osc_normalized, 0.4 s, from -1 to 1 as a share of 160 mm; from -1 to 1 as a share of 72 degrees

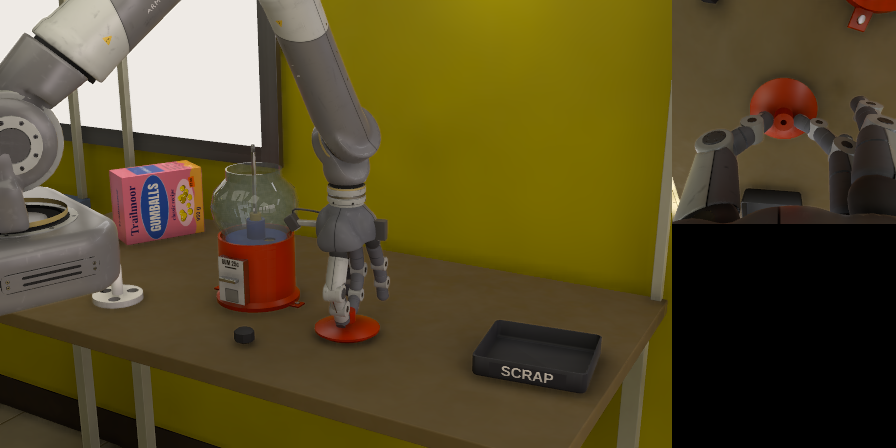R 559 -26 44, 0 0 -100, 85 53 0, 26, tips 0 -27 175, 30 96 176, 0 23 177, -30 94 176. Camera -275 -1084 591, 58 76 -29, 79 -61 -1

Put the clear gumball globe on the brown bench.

[0.013, 0.031, 0.328, 0.000, 0.000, 0.000, -0.24, 0.000, -0.221, 0.002, 0.000, 0.162, -0.103, 0.000, 0.229, 0.001, 0.000, 0.169, -0.101]
